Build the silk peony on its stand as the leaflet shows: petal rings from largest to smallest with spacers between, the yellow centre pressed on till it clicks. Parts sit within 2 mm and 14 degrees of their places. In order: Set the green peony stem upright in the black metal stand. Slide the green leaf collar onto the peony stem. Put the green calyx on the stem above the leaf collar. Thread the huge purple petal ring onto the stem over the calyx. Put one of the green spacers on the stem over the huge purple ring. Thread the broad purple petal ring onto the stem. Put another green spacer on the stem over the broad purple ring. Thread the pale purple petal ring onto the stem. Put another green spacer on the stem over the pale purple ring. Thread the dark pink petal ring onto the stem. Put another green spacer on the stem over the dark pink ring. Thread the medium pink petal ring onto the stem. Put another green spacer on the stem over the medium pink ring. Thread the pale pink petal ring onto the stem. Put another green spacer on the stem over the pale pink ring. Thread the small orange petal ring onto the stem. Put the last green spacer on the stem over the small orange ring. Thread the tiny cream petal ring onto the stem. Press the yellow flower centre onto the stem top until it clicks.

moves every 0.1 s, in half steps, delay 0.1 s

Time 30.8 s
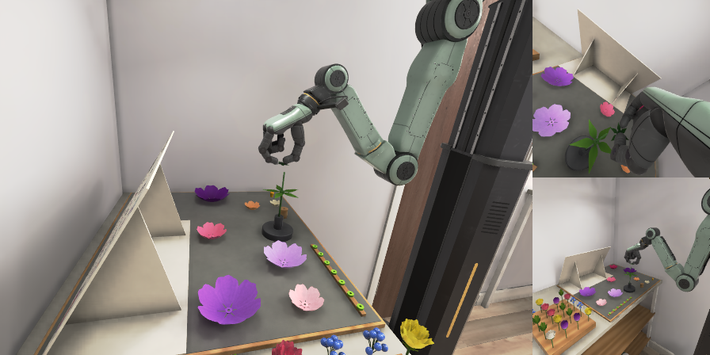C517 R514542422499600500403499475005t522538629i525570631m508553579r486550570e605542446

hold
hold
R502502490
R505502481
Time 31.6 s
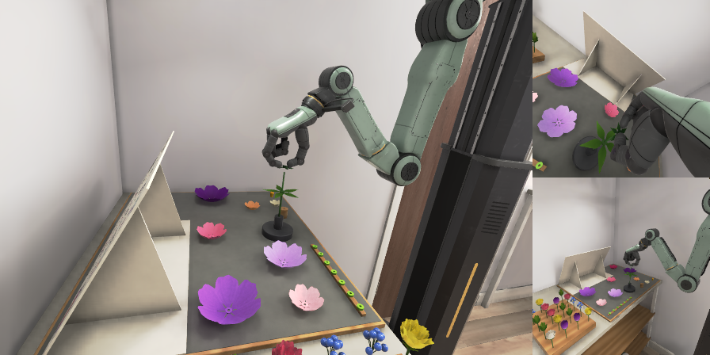C517 R515544418500600500403500475005t522538629i525570631m508553579r486550570e607542446

R500506500
R500506500
R500506500
R498506500
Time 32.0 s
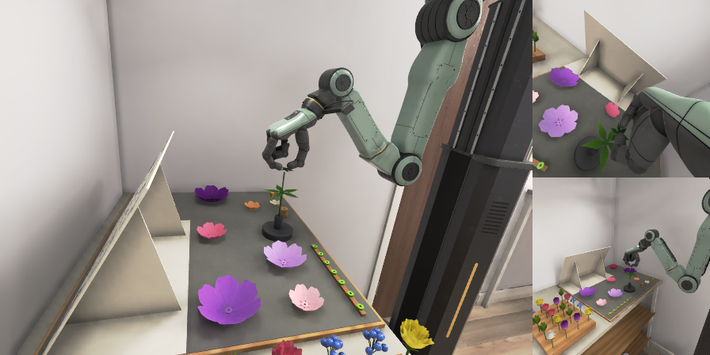C517 R516545418500600500403500475005t522538629i525570631m508553579r486550570e608542446

R498506501
R498506501
R500508500
R500506500
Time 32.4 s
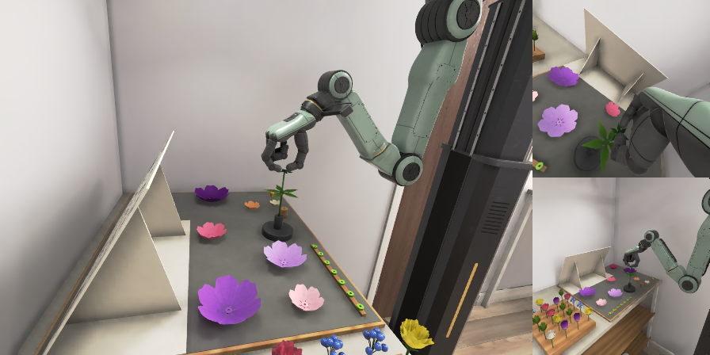C517 R515546418500600500403500475005t522538629i525570631m508553579r486550570e608542446

R500504500
hold
hold
hold
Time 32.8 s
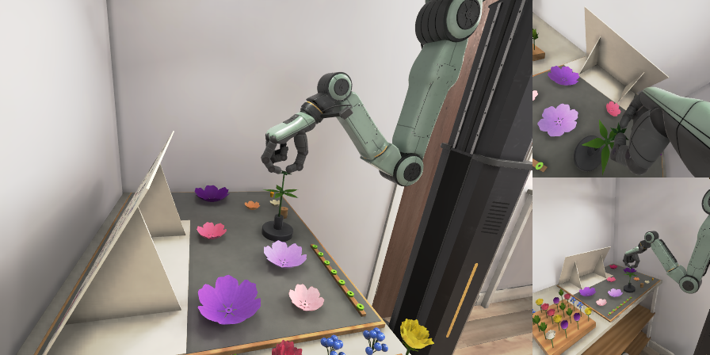C517 R515547418500600500403500475005t522538629i525570631m508553579r486550570e609542447

R502516500
R502534500
R502542500
R500542500
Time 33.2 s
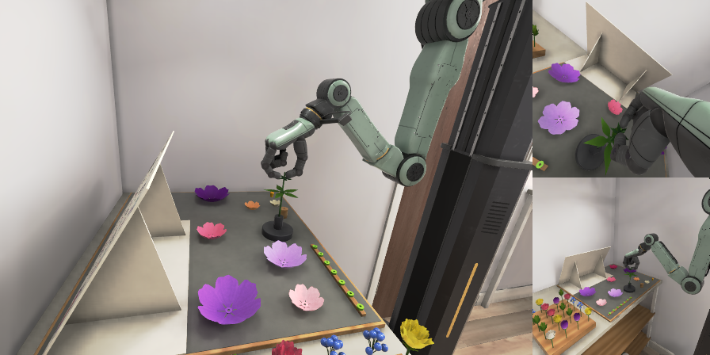C517 R515552418500600500403500475005t522538629i525570631m508553579r486550570e612543447

R500538500
R500530500500500500500t501503499i500497498m500500499
R502518500t500501500i500499500m500500499
Rt500499500i500501500m500500501
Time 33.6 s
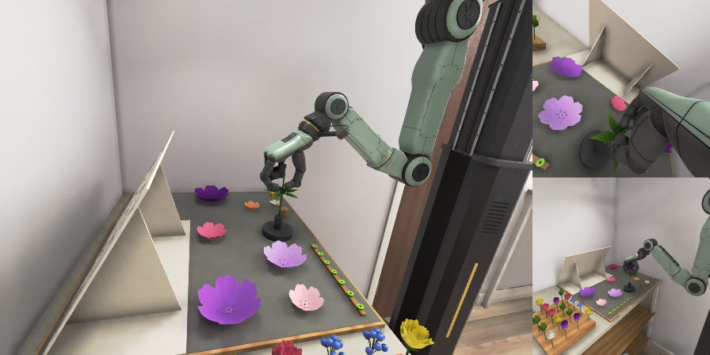C517 R515560418501600500403501475005t522538629i524570631m508553578r486550570e616543449

Rm500500501
Rt500498500i500502500
Rt500498500i500503500m500500502r500499502
Rt500499500i499504500m500499506r500499505
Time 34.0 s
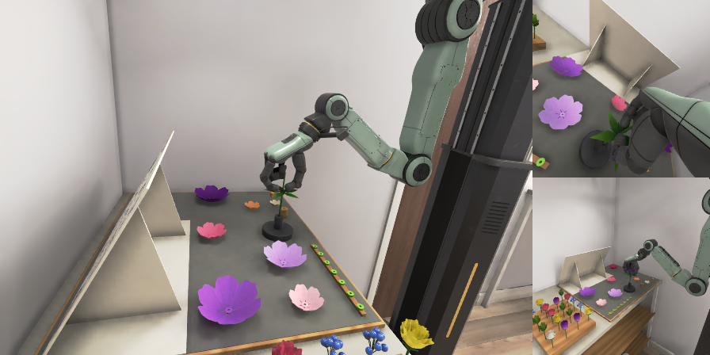C517 R516560418500600500403500475007t522536629i524572631m508553579r486550570e617543449

Rt500501500m500500507r500499507
R500496500m500500507r500499506
R500482500m500500505r500499505
R500464500t500501500
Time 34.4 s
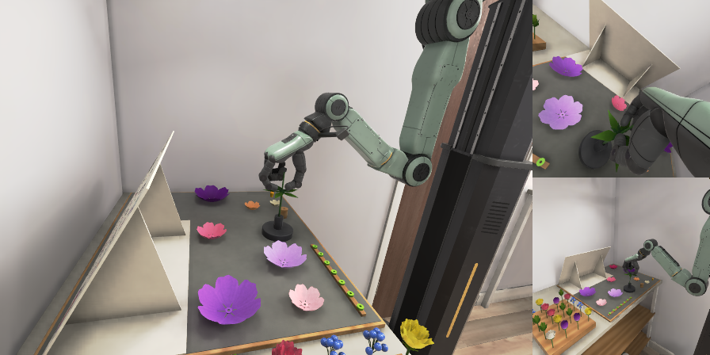C517 R516559418500600500403500475008t522537629i523575631m508553587r486549577e617543449

R500446500r500500502
R498438501t500498500i500502500
R492442508t500495500i499505500
R485458519t500491500i499508499
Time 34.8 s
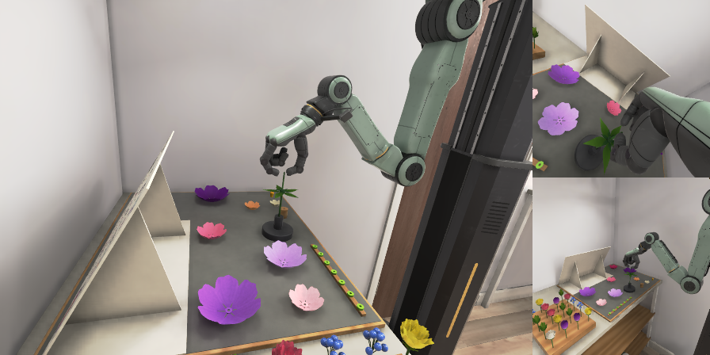C517 R515547418500600500403500475009t522536629i523577631m508552589r486549579e611543447

R469482533t500489500i499510499
R451500546500502498500t499489502i498511501
R436518556t498489507i498511507
R429532563500504500500t497489513i497509512
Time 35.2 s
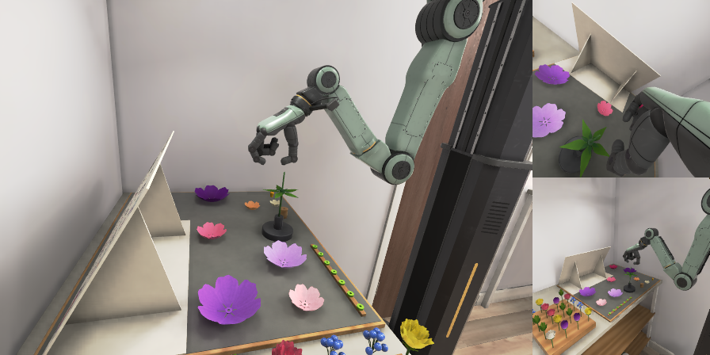C517 R507544426501600500403501476028t522524630i522589631m508552589r486549580e601542446

R426540566t498490516i498510517
R426540566501504502500t500491512i500506511
R426542564t502489507i501507506
R426542564501504502500t502489503i500511502
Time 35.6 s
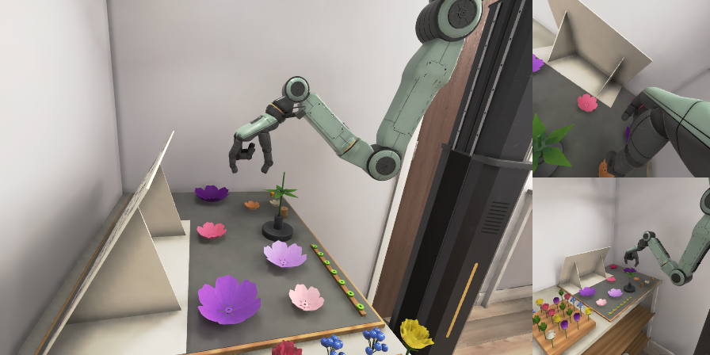C517 R491553441501600500402501478047t520511647i520601649m508552589r486549580e593540449

R426544564t500488501i499514501
R426544564501504502500t500489500i500513500
R426546564t498489499i500510499
R427546560501504502500t499489498i501510498
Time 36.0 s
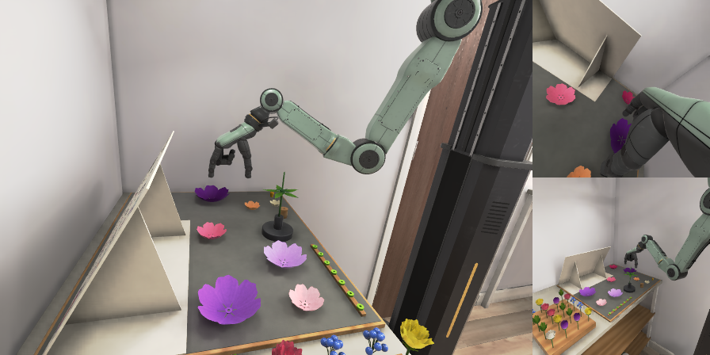C517 R475562455502600500402501480070t521496649i519617650m508552589r486549580e583537453

R435546554
R448546545
R466546529501502502500i500501500
R484540513
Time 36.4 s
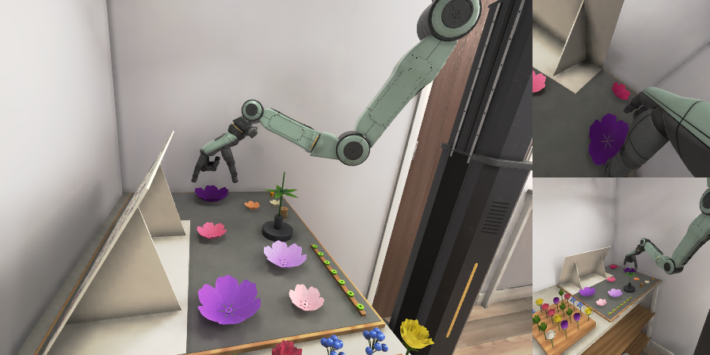C517 R462572466502600500402501482082t520487647i520625648m508552589r486549580e572533458

R495522503
hold
R500500498
hold
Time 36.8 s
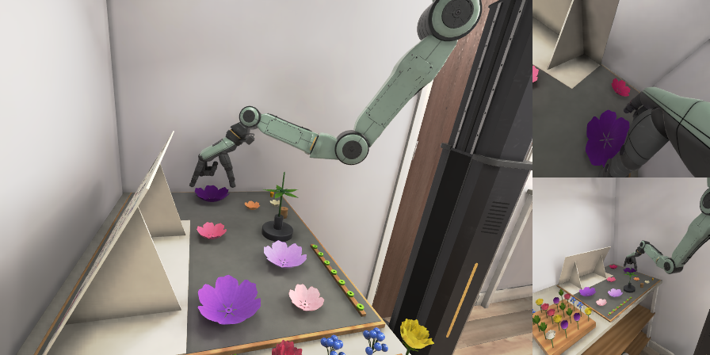C517 R460576467501600500402501482083t520487647i520625648m508552589r486549580e572532458

hold
hold
R500502500500496500500
R500506500500494500500
R500506500498494500500
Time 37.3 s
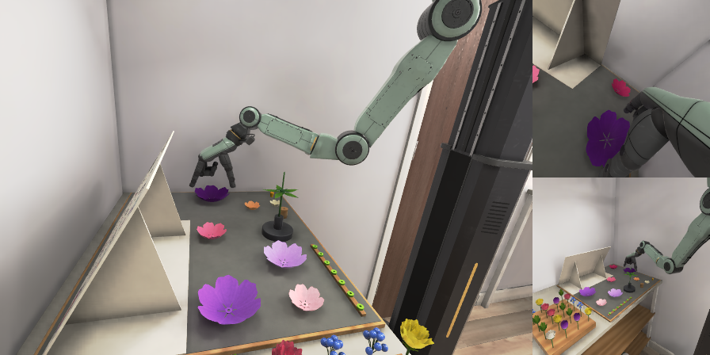C517 R460577467501600501402501481083t520487647i520625648m508552589r486549580e572532458

R500506500498492500500
R500506500500492500500
R500508500500494500500
R500516500500496500500
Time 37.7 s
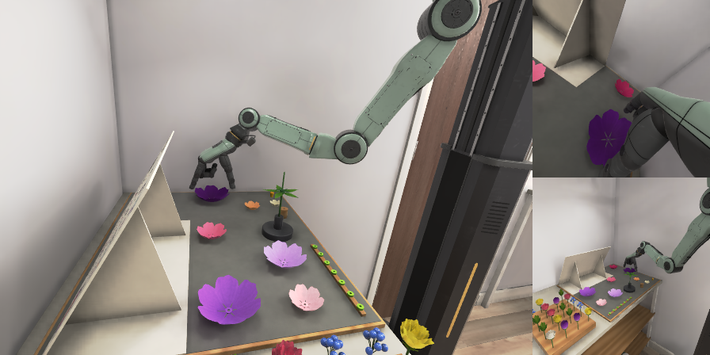C517 R460578467501600500403501476083t520487647i520625648m508552589r486549580e571532459

R500526500500496500500
R500532500
R500528500
R502516500
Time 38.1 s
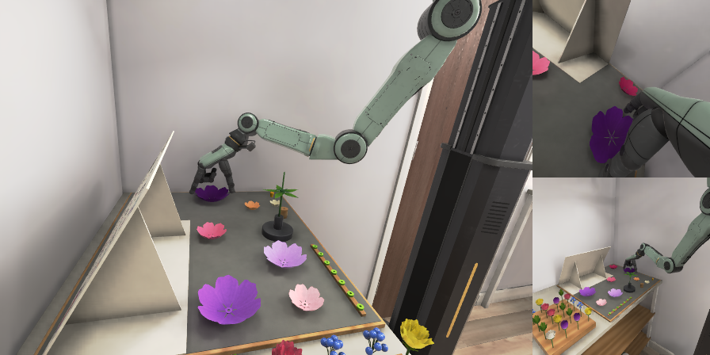C517 R460583467501600500404501473083t520487647i520625648m508552589r486549580e571532459

R500504500
hold
Rt500507502i500498501
Rt500510501i500495501
